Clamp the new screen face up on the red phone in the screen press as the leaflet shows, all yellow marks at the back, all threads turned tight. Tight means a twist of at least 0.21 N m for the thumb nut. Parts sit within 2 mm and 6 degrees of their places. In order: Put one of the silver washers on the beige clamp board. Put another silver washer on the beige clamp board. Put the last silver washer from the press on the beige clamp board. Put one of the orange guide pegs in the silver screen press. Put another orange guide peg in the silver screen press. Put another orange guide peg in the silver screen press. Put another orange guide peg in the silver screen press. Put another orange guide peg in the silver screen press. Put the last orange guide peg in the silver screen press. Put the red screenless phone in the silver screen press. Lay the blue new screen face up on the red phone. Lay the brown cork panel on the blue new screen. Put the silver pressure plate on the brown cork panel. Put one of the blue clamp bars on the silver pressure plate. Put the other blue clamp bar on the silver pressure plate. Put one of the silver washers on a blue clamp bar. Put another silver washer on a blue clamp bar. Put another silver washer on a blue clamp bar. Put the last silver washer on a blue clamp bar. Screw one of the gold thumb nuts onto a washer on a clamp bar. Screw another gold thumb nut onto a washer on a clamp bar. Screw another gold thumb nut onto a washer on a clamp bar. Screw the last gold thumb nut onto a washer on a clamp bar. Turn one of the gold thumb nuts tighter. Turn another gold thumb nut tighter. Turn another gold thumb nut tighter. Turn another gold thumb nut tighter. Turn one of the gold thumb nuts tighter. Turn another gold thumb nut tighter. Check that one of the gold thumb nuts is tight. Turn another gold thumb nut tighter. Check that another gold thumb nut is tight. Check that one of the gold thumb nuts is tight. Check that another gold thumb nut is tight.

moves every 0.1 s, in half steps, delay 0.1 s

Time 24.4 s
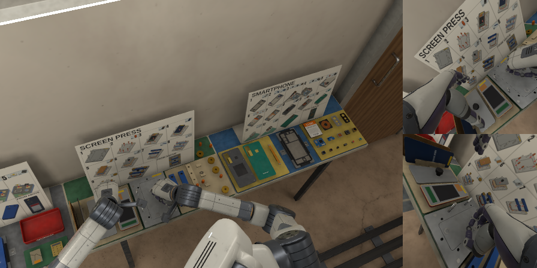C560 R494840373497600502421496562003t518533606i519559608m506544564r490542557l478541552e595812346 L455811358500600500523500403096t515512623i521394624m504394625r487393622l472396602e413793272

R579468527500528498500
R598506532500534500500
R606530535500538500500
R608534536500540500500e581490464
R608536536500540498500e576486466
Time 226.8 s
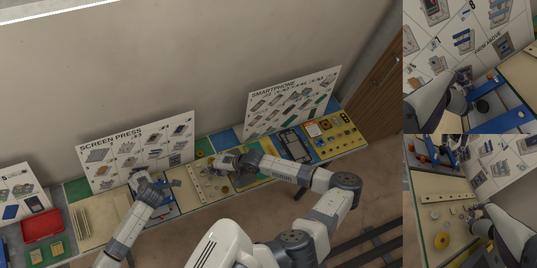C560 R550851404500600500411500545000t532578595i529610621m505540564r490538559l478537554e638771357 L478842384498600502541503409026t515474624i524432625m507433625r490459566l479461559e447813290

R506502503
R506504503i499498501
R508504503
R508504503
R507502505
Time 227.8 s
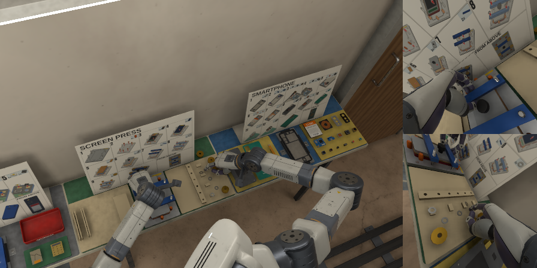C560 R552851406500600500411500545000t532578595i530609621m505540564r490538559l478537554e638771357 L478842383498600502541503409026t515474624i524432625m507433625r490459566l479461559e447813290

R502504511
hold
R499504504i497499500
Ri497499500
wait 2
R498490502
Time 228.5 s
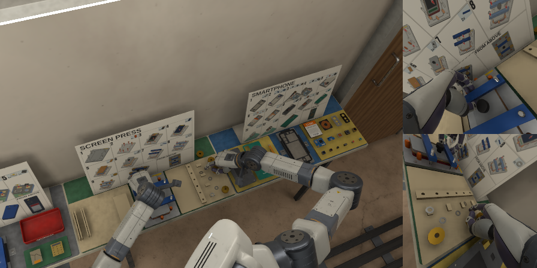C560 R552851407499600500411500545000t532578595i529609622m505540564r490538559l478537554e638771357 L478842383498600502541503409026t515474624i524432625m507433625r490459566l479461559e447813290

R494476497500502498500i498500500
R478476484
R462490472i501501499
R457504467i502501499
R464512472
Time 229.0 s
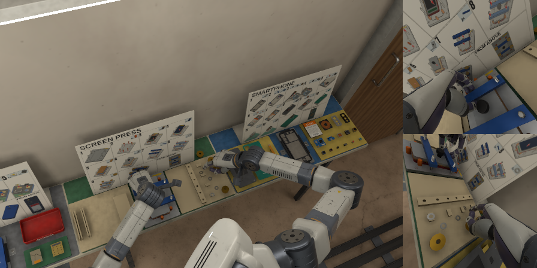C560 R548848404500600500411500546000t532578595i527609622m505540564r490538559l478537554e637772357 L478842384498600502541503409026t515474624i524432625m507433625r490459566l479461559e447813290

R480516485i501501500
R491518494
R498514500
R500510498
hold
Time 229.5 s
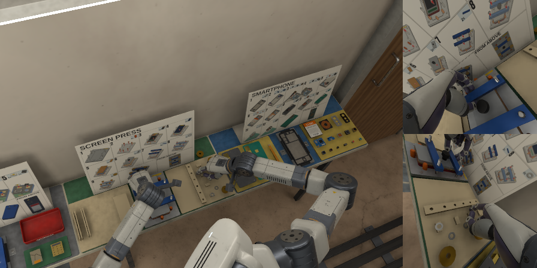C560 R544851401500600500411500546000t532578595i529610621m505540564r490538559l478537554e635774358 L478842384498600502541503409026t515474624i524432625m507433625r490459566l479461559e447813290

hold
hold
R502504500
R506504503
R510504504i501499501
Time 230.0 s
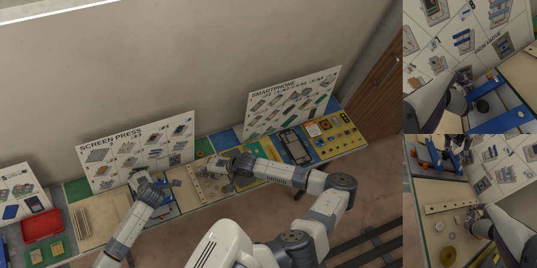C560 R544851401499600500411499546000t532578595i529611621m505540564r490538559l478537554e636774357 L478842384498600502541503409026t515474624i524432625m507433625r490459566l479461559e447813290

R511502506
R513502506i499497501
R515502506i499498501
R515502506i498498501
R513500506i498497501
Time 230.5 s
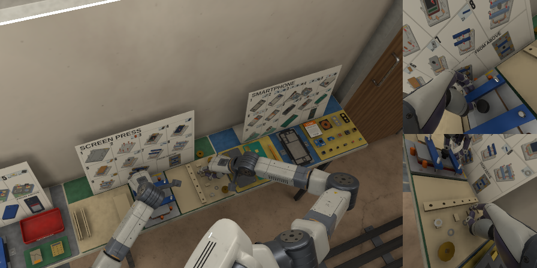C560 R546851402500600500411500545000t532578595i530612621m505540564r490538559l478537554e637773357 L478842384498600502541503409026t515474624i524432625m507433625r490459566l479461559e447813290

R511500506i498495501
R511500506498500498500
R511500506i499497501
R513500506i499497501
R512500504
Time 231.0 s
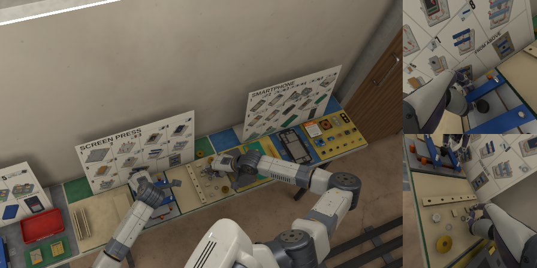C560 R549851403501600500411501545000t532578595i529610621m505540564r490538559l478537554e638772357 L478842384498600502541503409026t515474624i524432625m507433625r490459566l479461559e447813290

R508502503
hold
hold
hold
R502488500i499498501
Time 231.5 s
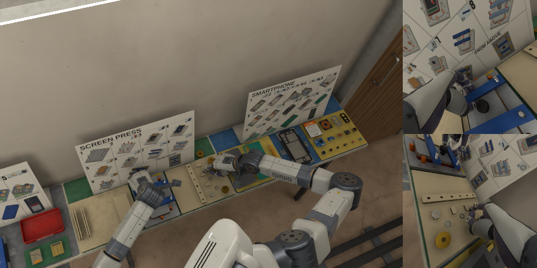C560 R550851404500600500411501545000t532578595i529609621m505540564r490538559l478537554e638771357 L478842384498600502541503409026t515474624i524432625m507433625r490459566l479461559e447813290

R502476500
R500476502i499499501
Ri500502500
Ri501502499
Ri501502499
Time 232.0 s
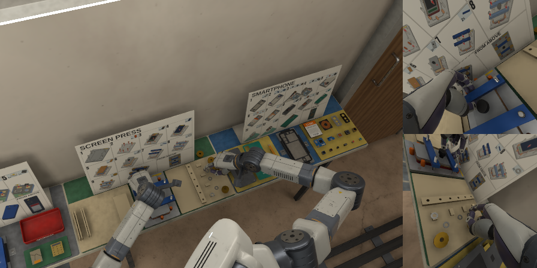C560 R551847404501600499411501545000t532578595i528609622m505540564r490538559l478537554e639770356 L478842384498600502541503409026t515474624i524432625m507433625r490459566l479461559e447813290

hold
Rt500499502i499501500
Rt499485515i496499501m500501501
Rt494456530i491497502m501502505r500500501l500500501
Rt489430528i491496502m501501506r500501503l501501503
Rt486430513i492497501m501502507r500502506
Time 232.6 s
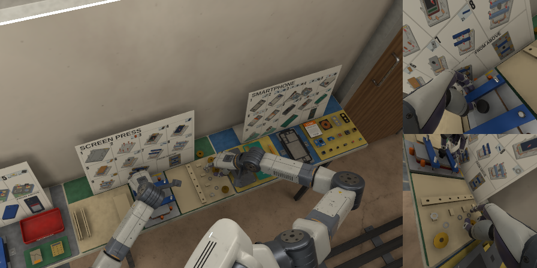C560 R551847404501600499411501545022t527537624i520608623m506541569r490538560l478538556e639770356 L478842384498600502541503409026t515474624i524432625m507433625r490459566l479461559e447813290

Rt488452499i495498500m500502505l501501504
Rt493476495i497499500m500502504
hold
Rt499496499r500501501
hold
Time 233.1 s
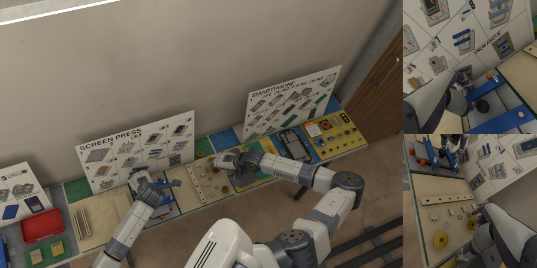C560 R551847404501600499411501545072t515488623i515606623m506544574r490540566l479539559e639770356 L478842384498600502541503409026t515474624i524432625m507433625r490459566l479461559e447813290

R500500500500498500500t500515501i500484501
R496500497500494500500t500517500i500481497
R492502497500488502500t500514497i500484493
R488502496500478502500t500509492i501487484
R486502498500472502500t500511484i501489487
R485502495502468502500t500511486i501490492
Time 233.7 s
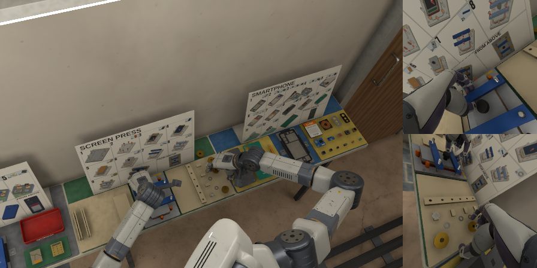C560 R549848403500600499407500536038t516508619i516579612m506544574r490540566l479539560e637770358 L478842384498600502541503409026t515474624i524432625m507433625r490459566l479461559e447813290

R485504495502468502500t501511491i501490498
R485504494500466502500t501510497i501490500
R485502495500466502500t502512499i501495500
R485502495500468502500t500505500
R485502495500470502500t500502498i501494497m500500498r500500499l500501499e480508513
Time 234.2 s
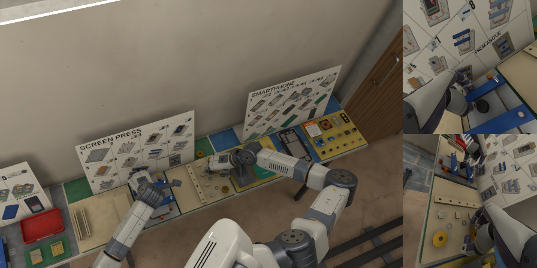C560 R545848402498600500400498509014t517526607i517567608m506544574r490540566l479539560e633773360 L478842384498600502541503409026t515474624i524432625m507433625r490459566l479461559e447813290

R485502495500470502500t500499500i500498500m500500499r499500500l500501500e480506513
R486502496500474502500t501501500m500500501
R490502496500478502500t500501500i500499500m500500501r500500501
R492502497500482502500t500508497i501492496m500500498r500500498l500500498
R494502499500486500500t500501500i500499500m499500500r501500500l500499500
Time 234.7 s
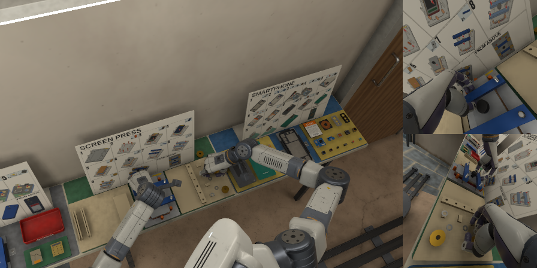C560 R542849401497600499401497488011t517528606i518563607m506543574r490540566l479540559e629775363 L478842384498600502541503409026t515474624i524432625m507433625r490459566l479461559e447812290

R494502499500490500500t500500501i499503502m500500501r500500501
R496500499500492500500
R498500500502494500500
R498500500500496500500
R498500500500496500500
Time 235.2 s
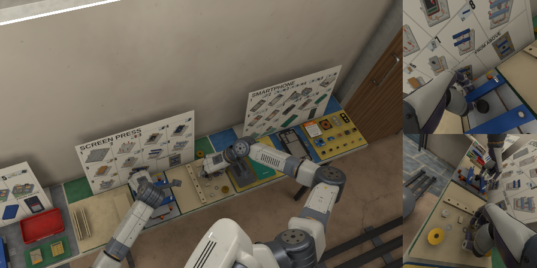C560 R541849401497600500402497480010t517529606i517564608m506543574r490540566l478539559e627776363 L478842384498600502541503409026t515474624i524432625m507433625r490459566l479461559e447812290

R498500500
R498500500500498500500
R498500500500498500500
hold
R500500500
